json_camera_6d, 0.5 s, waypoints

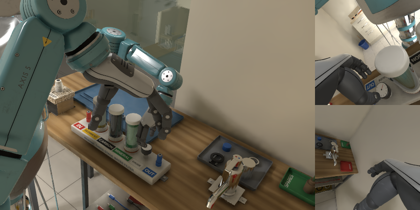R -51 37 503, -10 84 53, 99 7 7, 96, tips 15 -12 123, 21 106 124, 4 106 125. L -36 116 1021, -10 84 54, 46 -44 77, 47, tips 15 -15 124, 24 -77 125, 5 -78 126. Base. Camera 771, 10 -84 -53
{"right": {"position": [-0.051, 0.037, 0.503], "rotation": [-0.025, -0.538, 0.842, 0.995, 0.071, 0.075], "gripper": 0.096, "thumb": [0.015, -0.012, 0.123], "index": [0.021, 0.106, 0.124], "middle": [0.004, 0.106, 0.125]}, "left": {"position": [-0.036, 0.116, 1.021], "rotation": [-0.880, -0.326, 0.346, 0.465, -0.438, 0.770], "gripper": 0.047, "thumb": [0.015, -0.015, 0.124], "index": [0.024, -0.077, 0.125], "middle": [0.005, -0.078, 0.126]}, "base": [0.000, 0.000, 0.000]}

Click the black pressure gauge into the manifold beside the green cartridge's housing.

{"right": {"position": [-0.051, 0.037, 0.503], "rotation": [-0.025, -0.539, 0.842, 0.995, 0.071, 0.075], "gripper": 0.096, "thumb": [0.015, -0.012, 0.123], "index": [0.021, 0.106, 0.124], "middle": [0.004, 0.106, 0.125]}, "left": {"position": [-0.034, 0.075, 0.920], "rotation": [-0.879, -0.328, 0.346, 0.466, -0.436, 0.770], "gripper": 0.056, "thumb": [0.015, -0.010, 0.124], "index": [0.023, -0.083, 0.126], "middle": [0.006, -0.082, 0.125]}, "base": [0.000, 0.000, 0.000]}
